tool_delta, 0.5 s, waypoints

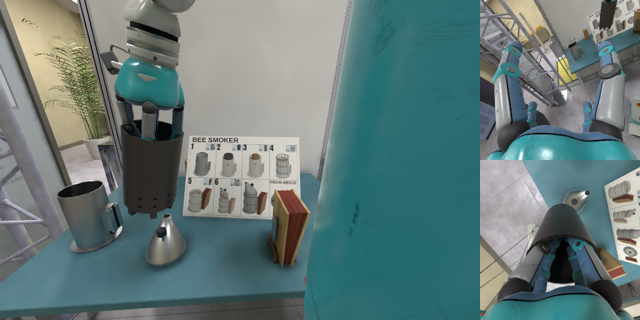R -144 79 267, -26 96 11, 92 21 34, 18, tips 0 -6 127, 13 0 128, 0 25 131, -15 0 129. L -441 -13 -332, -7 14 99, 96 -26 11, 126, tips 0 73 123, 73 0 123, 0 -73 123, -73 0 123. Base. Head -60 20. Camera 408, 0 34 94, 100 0 0

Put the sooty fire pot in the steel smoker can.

R491488500502501500608t500411481i581500480m500572475r421500480 L500500501 B500500500
